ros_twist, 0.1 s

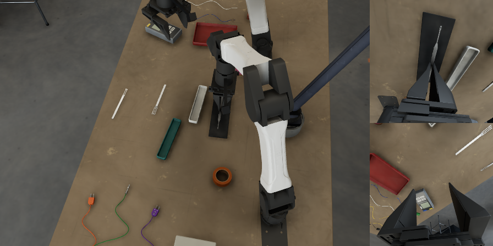R 363 -247 160, 0 4 -100, 65 76 3, 75. L 211 -32 38, 1 2 -100, 99 -11 1, 6. Camera 257 624 1003, 6 -52 -85, -100 -6 -3

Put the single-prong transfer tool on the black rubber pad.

right_twist: {linear: {x: 0.000, y: 0.000, z: 0.000}, angular: {x: 0.00, y: 0.00, z: 0.00}}
right_gripper: {position: 0.075}
left_twist: {linear: {x: -0.007, y: -0.004, z: -0.071}, angular: {x: 0.03, y: 0.01, z: 0.06}}
left_gripper: {position: 0.000}
